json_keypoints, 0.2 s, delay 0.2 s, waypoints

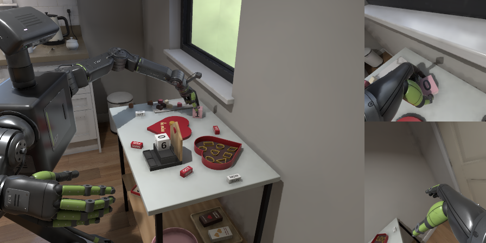R 306 -385 344, 65 66 -37, 74 -65 15, 96, tips 15 -12 123, 21 106 124, 4 106 125, -13 107 122, -28 104 102. L 580 572 48, 39 -23 -89, -20 -97 16, 28, tips 15 -17 124, 15 -78 125, 6 -43 72, -10 -40 64, -21 -39 58. Base. Camera 469 -815 709, 2 88 -47, 100 -1 2
{"right": {"points": [227.9, -464.2, 388.2, 263.3, -347.0, 335.5, 349.5, -422.7, 352.7], "thumb": [14.9, -12.0, 123.1], "index": [21.1, 105.6, 124.2], "middle": [3.9, 106.3, 125.3], "ring": [-12.5, 106.7, 121.6], "little": [-28.2, 104.4, 102.2]}, "left": {"points": [534.0, 599.2, 155.4, 575.6, 548.5, 52.0, 585.2, 595.2, 44.3], "thumb": [15.0, -17.2, 124.1], "index": [15.1, -78.0, 125.2], "middle": [6.2, -43.2, 71.8], "ring": [-9.7, -40.5, 63.6], "little": [-21.2, -39.2, 57.7]}, "base": [0.0, 0.0, 0.000]}

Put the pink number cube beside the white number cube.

{"right": {"points": [228.0, -464.3, 388.1, 263.4, -347.1, 335.4, 349.6, -422.9, 352.6]}, "left": {"points": [532.7, 599.5, 157.2, 576.6, 556.4, 52.8, 582.9, 588.7, 47.5], "thumb": [16.0, -38.2, 120.1], "index": [17.1, -57.0, 121.2], "middle": [6.3, -43.2, 68.8], "ring": [-9.7, -40.5, 60.6], "little": [-20.2, -40.2, 54.7]}, "base": [0.0, -0.6, 0.000]}
